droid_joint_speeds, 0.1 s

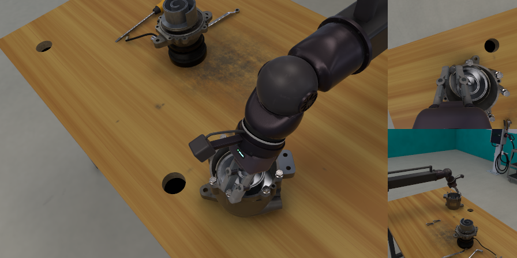R joints -86 311 311 -1 -60 -170, 137 1196 125, 4 49 -87, 97 -21 -7, 12. Torso joints 554. Camera -48 1348 628, 51 -30 -81, -65 -75 -13

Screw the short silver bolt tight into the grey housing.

[0.00, 0.002, 0.002, 0.00, -0.02, 0.70, 0.86, 0.000]
